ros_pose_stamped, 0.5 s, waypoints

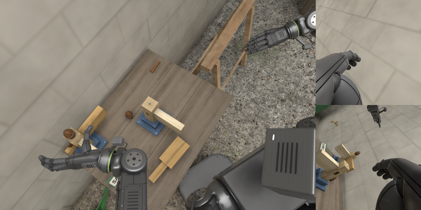R 433 -291 406, 37 41 -83, -2 90 43, 81, tips 12 -22 96, 17 101 97, 3 100 99, -11 101 95, -24 98 78. L 422 445 580, 97 22 -14, 18 -95 -25, 81, tips 13 31 88, 18 -110 89, 3 -111 91, -11 -111 88, -26 -105 70. Base. Camera 169 267 1147, 34 -14 -93, -51 -86 -6
right_pose: {position: {x: 0.4330, y: -0.2909, z: 0.4056}, orientation: {x: 0.030, y: 0.957, z: 0.218, w: 0.189}}
right_gripper: {position: 0.0806}
right_thumb: {thumb_x: 0.0125, thumb_y: -0.0215, thumb_z: 0.0963}
right_index: {index_x: 0.0173, index_y: 0.1009, index_z: 0.0975}
right_middle: {middle_x: 0.0031, middle_y: 0.1005, middle_z: 0.0986}
right_ring: {ring_x: -0.0107, ring_y: 0.1011, ring_z: 0.0952}
right_little: {little_x: -0.0236, little_y: 0.0980, little_z: 0.0778}
left_pose: {position: {x: 0.4216, y: 0.4447, z: 0.5796}, orientation: {x: -0.756, y: 0.013, z: -0.636, w: 0.154}}
left_gripper: {position: 0.0806}
left_thumb: {thumb_x: 0.0131, thumb_y: 0.0312, thumb_z: 0.0884}
left_index: {index_x: 0.0177, index_y: -0.1100, index_z: 0.0894}
left_middle: {middle_x: 0.0032, middle_y: -0.1107, middle_z: 0.0910}
left_ring: {ring_x: -0.0107, ring_y: -0.1108, ring_z: 0.0881}
left_little: {little_x: -0.0259, little_y: -0.1054, little_z: 0.0696}
base: {forward: 0.0000, left: 0.0000, turn_left: 0.000}

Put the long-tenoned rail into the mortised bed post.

right_pose: {position: {x: 0.4330, y: -0.2912, z: 0.4055}, orientation: {x: 0.034, y: 0.957, z: 0.219, w: 0.185}}
right_thumb: {thumb_x: 0.0129, thumb_y: -0.0227, thumb_z: 0.0965}
right_index: {index_x: 0.0173, index_y: 0.1013, index_z: 0.0968}
right_middle: {middle_x: 0.0031, middle_y: 0.1004, middle_z: 0.0988}
right_ring: {ring_x: -0.0109, ring_y: 0.1010, ring_z: 0.0952}
right_little: {little_x: -0.0236, little_y: 0.0983, little_z: 0.0775}
left_pose: {position: {x: 0.3968, y: 0.5015, z: 0.4621}, orientation: {x: -0.764, y: -0.237, z: -0.600, w: -0.011}}
left_thumb: {thumb_x: 0.0124, thumb_y: 0.0312, thumb_z: 0.0888}
left_index: {index_x: 0.0177, index_y: -0.1100, index_z: 0.0897}
left_middle: {middle_x: 0.0033, middle_y: -0.1107, middle_z: 0.0909}
left_ring: {ring_x: -0.0106, ring_y: -0.1109, ring_z: 0.0880}
left_little: {little_x: -0.0254, little_y: -0.1050, little_z: 0.0703}
base: {forward: 0.0000, left: 0.0002, turn_left: 0.000}
